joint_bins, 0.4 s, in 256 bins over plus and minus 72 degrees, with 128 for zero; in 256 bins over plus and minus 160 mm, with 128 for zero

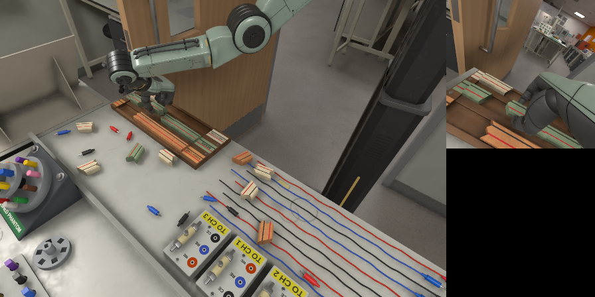R joints -41 42 40 -29 -108 144, 590 286 56, 17 -4 -99, -21 -98 0, 17, tips 20 31 148, 20 80 150, 8 54 76, -13 52 68. Torso joints 817. Base. Camera 35 852 637, 31 -62 -72, -88 -48 3

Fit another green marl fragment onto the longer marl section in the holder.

128 131 118 129 134 132 4 128 128 128 128 128 128 128 128 128 128 128 128 128 128 128 128
